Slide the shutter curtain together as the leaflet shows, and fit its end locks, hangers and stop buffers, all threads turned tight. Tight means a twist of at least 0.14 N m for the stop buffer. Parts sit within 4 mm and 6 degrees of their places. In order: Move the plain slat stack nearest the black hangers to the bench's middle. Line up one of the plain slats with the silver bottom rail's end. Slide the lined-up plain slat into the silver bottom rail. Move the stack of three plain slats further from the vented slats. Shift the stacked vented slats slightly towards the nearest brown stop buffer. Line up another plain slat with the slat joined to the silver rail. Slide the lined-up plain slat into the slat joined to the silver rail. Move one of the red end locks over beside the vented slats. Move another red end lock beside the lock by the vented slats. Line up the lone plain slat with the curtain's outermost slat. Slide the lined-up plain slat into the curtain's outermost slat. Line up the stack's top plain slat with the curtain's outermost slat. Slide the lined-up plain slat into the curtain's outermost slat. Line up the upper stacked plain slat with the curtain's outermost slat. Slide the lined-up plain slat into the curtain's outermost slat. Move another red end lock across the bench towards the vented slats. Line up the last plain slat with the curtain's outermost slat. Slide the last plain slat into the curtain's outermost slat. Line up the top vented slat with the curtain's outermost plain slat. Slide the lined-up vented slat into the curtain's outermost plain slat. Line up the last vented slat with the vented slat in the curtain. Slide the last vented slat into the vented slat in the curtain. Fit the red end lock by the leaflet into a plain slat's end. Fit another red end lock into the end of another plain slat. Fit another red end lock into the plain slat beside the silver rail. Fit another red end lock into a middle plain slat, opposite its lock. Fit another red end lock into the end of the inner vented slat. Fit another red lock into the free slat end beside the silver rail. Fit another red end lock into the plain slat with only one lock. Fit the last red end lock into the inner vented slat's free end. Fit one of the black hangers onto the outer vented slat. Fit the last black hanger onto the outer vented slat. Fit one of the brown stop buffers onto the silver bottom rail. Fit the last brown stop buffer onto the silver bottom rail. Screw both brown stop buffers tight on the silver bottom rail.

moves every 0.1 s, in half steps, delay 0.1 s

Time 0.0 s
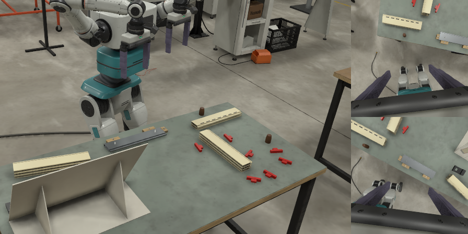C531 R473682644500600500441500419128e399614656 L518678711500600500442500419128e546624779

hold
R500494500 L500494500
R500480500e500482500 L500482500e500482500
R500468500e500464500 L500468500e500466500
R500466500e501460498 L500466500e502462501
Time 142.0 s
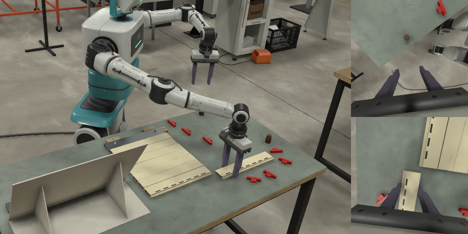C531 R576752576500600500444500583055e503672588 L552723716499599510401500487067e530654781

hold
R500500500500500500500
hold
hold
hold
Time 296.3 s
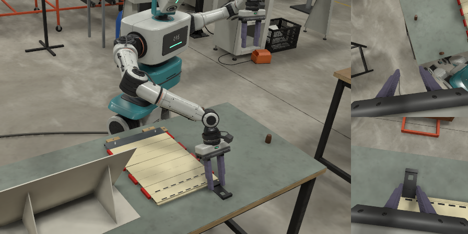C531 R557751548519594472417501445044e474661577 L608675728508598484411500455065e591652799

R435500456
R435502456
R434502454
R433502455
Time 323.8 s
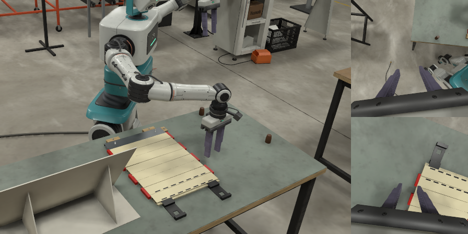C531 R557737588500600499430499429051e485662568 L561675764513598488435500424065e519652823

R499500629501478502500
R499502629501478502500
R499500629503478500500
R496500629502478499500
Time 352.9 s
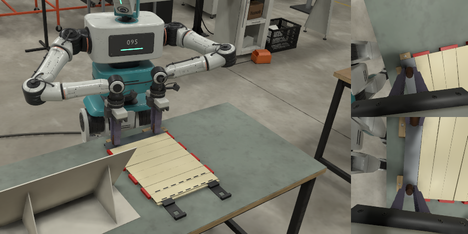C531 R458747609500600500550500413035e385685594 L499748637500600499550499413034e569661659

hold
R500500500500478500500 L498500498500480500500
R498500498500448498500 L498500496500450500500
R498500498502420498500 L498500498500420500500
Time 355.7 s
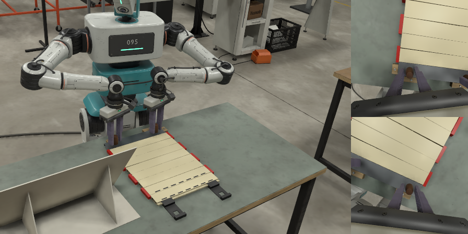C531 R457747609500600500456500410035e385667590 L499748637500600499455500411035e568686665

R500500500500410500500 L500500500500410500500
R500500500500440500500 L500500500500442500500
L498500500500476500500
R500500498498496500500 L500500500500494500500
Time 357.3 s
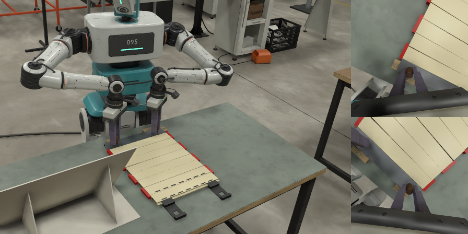C531 R457747609500600500447500415025e386668590 L499748637500600500447499415024e569684665

R502500502500616500500 L502500504500618500500
R502500502500616498500e500508502 L502500504500618500500
R502500502500616498500 L502500504500618500500
R502500502500616500500 L502500504500618500500
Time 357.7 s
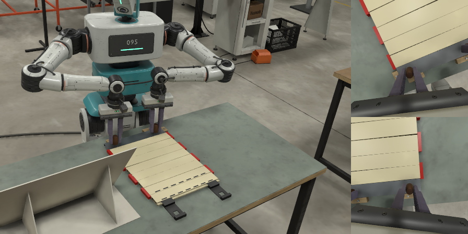C531 R458747609500600500403500476025e386670590 L499748637499600500403499476024e570680664

R502500502502616500500 L502500504500618500500e501474494
R502500502500616498500 L502500504500618498500
R500500502500618498500 L502500504500618498500
R500500502500618498500e496508502 L502500504500618500500
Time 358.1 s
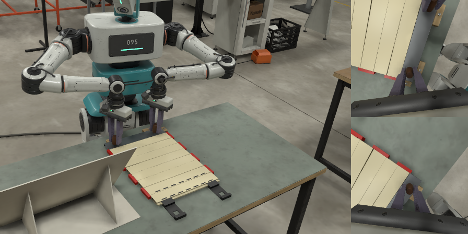C531 R458747609500600499426500568025e385674591 L499748637500600500427500568025e570675662

R500502502500616500500 L502500504502618500500
R500502502500616500500 L503500506500618498500
R500500502500616500500 L503500506500618498500
R498502502500616500500 L502500504500618498500e499476494
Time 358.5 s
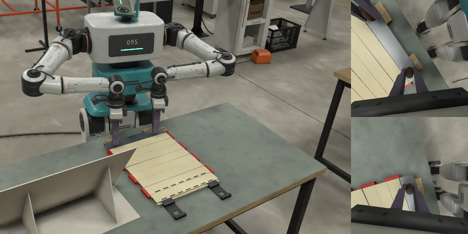C531 R458747609500600500505500600025e385676592 L499748637500600500506500600025e570671661

R498502504500618500500 L502500504500618500500
R498502504500618500500 L503500506500618500500
R500502504502616500500e500514504 L503500506500618500500
R500502504502616500500 L503500506500616500500
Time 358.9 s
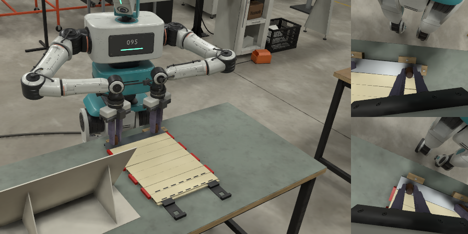C531 R458747609500600500581500559025e384679593 L499748637500600500581500558024e569667660

R500502504500616500500 L502500504500616500500
R501502506500616500500 L502500504500618500500
R501502506502616502500 L503500506500618500500e500478498
R501502506502616500500 L503500506500618500500
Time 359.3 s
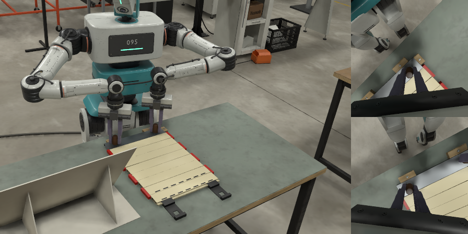C531 R458747609500600499597500476025e384683594 L499748637500600500597500475024e569664660

R503502506500606500500e504514504 L505500505502608500500
R503502506502590500500 L505500505502592498500
R503502506502558500500 L505500505502560498500
R502500504502524500500 L505500505500526498500
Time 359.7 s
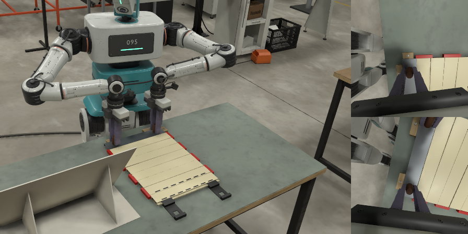C531 R457747609500600500556500417025e384686595 L499748637500600500555500417024e569662659

hold
hold
L500500502500500500500
hold
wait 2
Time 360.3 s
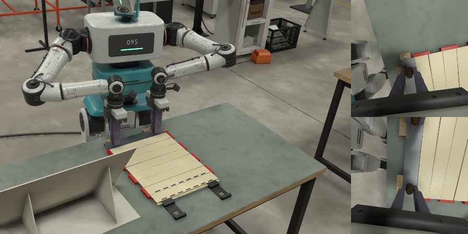C531 R457747609500600500551500414025e384686595 L499748637499600499550500414024e569662659

L500500500
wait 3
R502500504500500500510 L500500500500500500510
hold
hold
R502500504502498498500
hold
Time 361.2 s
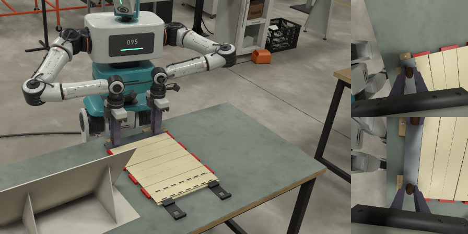C531 R458747609500600500551500414035e384686595 L499748637499600499550500414032e569662659

R500500500
R500500500500498500500
R500500498500476500500 L500500500502478498500
R498500496500446500500 L500500500502446498500
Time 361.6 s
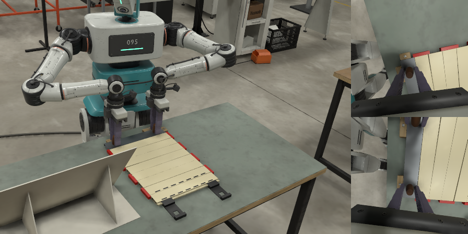C531 R458747609500600500553500415035e384686595 L499748637500600499552500415034e568662659

R498502496500418500500 L500500500500416500500
R498500498500396500500 L502500500500396500500
R500500500500386500500 L500500500500386500500
R500500500500384500500 L500500500500384500500e500510502
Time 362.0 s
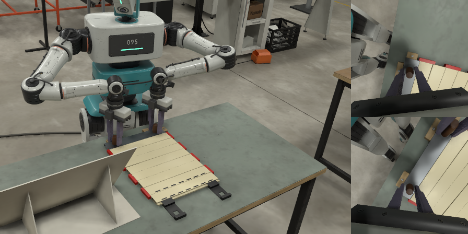C531 R457747609500600500594500466035e384683594 L499748637500600500594500465034e569665659

R500500500500384500500 L500500500500384500500
R500500500500384500500 L500500500500384500500
R500500500500384500500e501478494 L500500500500384500500
R500500500500382500500 L500500500500382498500
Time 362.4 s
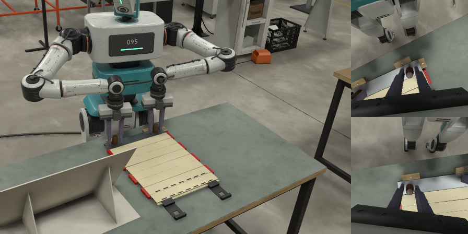C531 R457748609500600500586500551035e384679593 L499748637500600500587500550034e569668660

R500500500500382500500 L500500500500382500500
R500500500500384500500 L500500500500384500500e505514505
R500500500500384500500 L500500500500384500500
R500498500502384500500 L500500500500384500500
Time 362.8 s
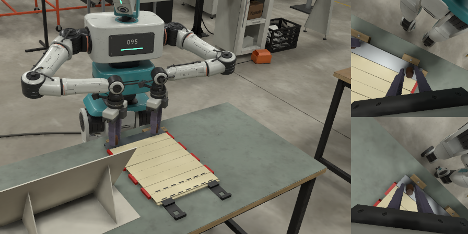C531 R457748609500600499515501599035e385676592 L499748637500600500516500599034e570672661

R500500500502384500500 L500500500500384500500
R500500498500384500500e500482496 L500500500502384500500e498514502
R500500500500384500500 L500500500502384500500
R500500500500384500500 L500500500500384500500
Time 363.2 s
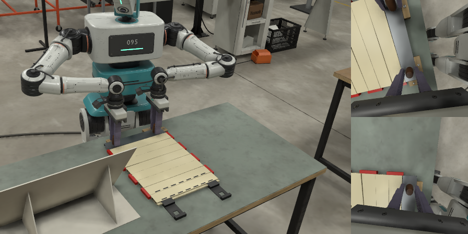C531 R457748609500600500434500575035e385673591 L499748637500600500434500575034e570676662

R500500500500382500500 L500500500500382500500
R500500500500382500500 L500500500500382500500
R500500500500384500500e504482498 L500500500500384500500e498516504
R500500500500384500500 L500502500500384500500
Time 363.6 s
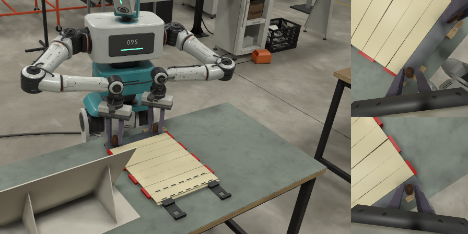C531 R457748609500600500400500496035e385670591 L499748637500600500400500497034e569680664

R500498500500384500500 L500500500500384500500
R500500500500384502500 L500500500500384500500
R500500500500384500500 L500500500500384500500
R500500500500384500500 L500500500500384500500e497522506
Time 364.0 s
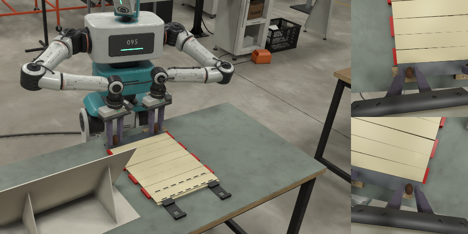C531 R457748609500600500439500420035e385668590 L499748637500600500439500421034e568686665

R498500500500396500500 L500500500500396500500
R500500500500412500500 L500500500500414500500
R500500500500444500500 L500502500500444500500
R500500500500478500500
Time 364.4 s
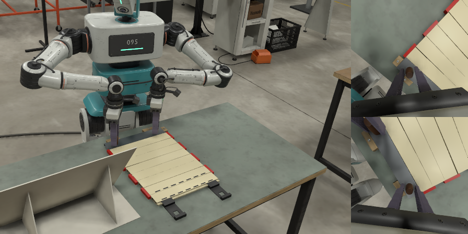C531 R457748609500600500502500400035e385667590 L499748637500600500500500400034e568689666

L500500500500496500500
hold
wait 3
R502500502
hold
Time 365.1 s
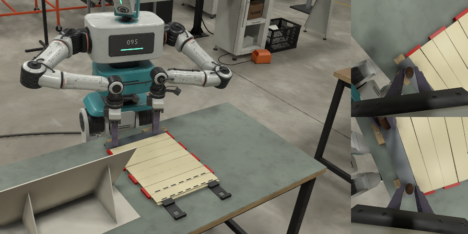C531 R457748609500600500512500401035e386666590 L499748637500600500510500401034e567690666

hold
R500500500500500500473 L500500500500500500473
hold
hold
hold
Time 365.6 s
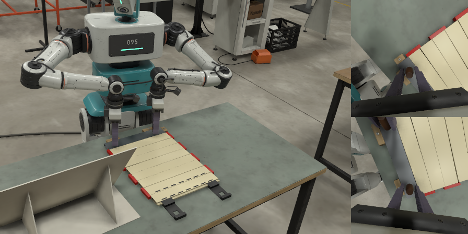C531 R458748609500600500512500401025e386666590 L499748637500600500510500401033e567690666

hold
hold
hold
R500500502500522500500 L500500502500522500500
R500500504498554500500e504498500 L500500504500554500500e508482497
